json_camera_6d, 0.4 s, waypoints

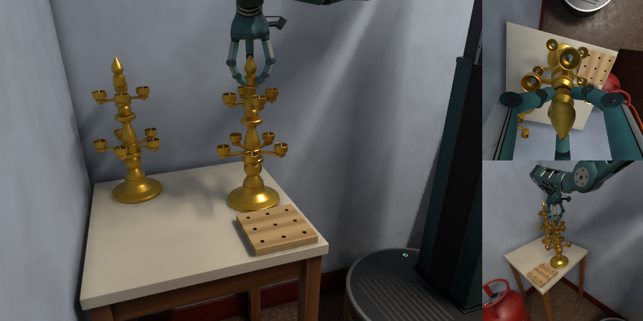R 24 -203 918, 4 91 41, 1 41 -91, 27, tips 0 -21 152, 19 11 152, -19 11 152. Base. Camera 1252, -3 -91 -41
{"arm": {"position": [0.024, -0.203, 0.918], "rotation": [0.999, -0.040, -0.007, 0.010, 0.409, -0.913], "gripper": 0.027, "thumb": [0.000, -0.021, 0.152], "index": [0.019, 0.011, 0.152], "middle": [-0.019, 0.011, 0.152]}, "base": [0.000, 0.000, 0.000]}

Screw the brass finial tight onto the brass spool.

{"arm": {"position": [0.024, -0.204, 0.918], "rotation": [0.773, -0.283, 0.568, 0.633, 0.291, -0.717], "gripper": 0.033, "thumb": [0.000, -0.025, 0.152], "index": [0.022, 0.013, 0.152], "middle": [-0.022, 0.013, 0.152]}, "base": [0.000, 0.000, 0.000]}
